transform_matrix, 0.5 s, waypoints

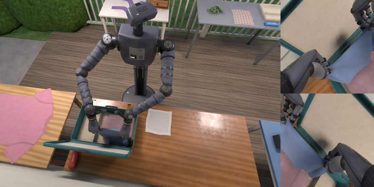R 677 -233 243, 2 1 -100, 96 27 3, 0, tips 16 35 125, 21 51 126, 2 47 125, -12 47 122, -28 49 110. L 673 -24 243, 3 -1 -100, -97 23 -3, 0, tips 16 -36 125, 22 -51 126, 6 -51 127, -13 -48 122, -28 -49 109. Base. Camera 894 141 1392, -46 -7 -88, -15 99 0
right matrix: -0.269 0.963 0.025 0.677 0.963 0.269 0.009 -0.233 0.002 0.026 -1.000 0.243; gripper: 0.000; thumb: 0.016 0.035 0.125; index: 0.021 0.051 0.126; middle: 0.002 0.047 0.125; ring: -0.012 0.047 0.122; little: -0.028 0.049 0.110
left matrix: -0.226 -0.974 0.026 0.673 -0.974 0.226 -0.007 -0.024 0.001 -0.027 -1.000 0.243; gripper: 0.000; thumb: 0.016 -0.036 0.125; index: 0.022 -0.051 0.126; middle: 0.006 -0.051 0.127; ring: -0.013 -0.048 0.122; little: -0.028 -0.049 0.109
base: 0.000 0.000 0.000

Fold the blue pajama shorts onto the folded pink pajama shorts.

right matrix: -0.268 0.963 0.026 0.702 0.964 0.267 0.007 -0.233 0.000 0.027 -1.000 0.247; thumb: 0.020 0.072 0.106; index: 0.018 0.028 0.114; middle: 0.005 0.037 0.119; ring: -0.012 0.048 0.122
left matrix: -0.226 -0.974 0.034 0.699 -0.974 0.226 -0.005 -0.022 -0.003 -0.034 -0.999 0.248; thumb: 0.019 -0.074 0.106; index: 0.019 -0.029 0.115; middle: 0.005 -0.037 0.119; little: -0.027 -0.049 0.109
base: 0.000 0.000 -0.001
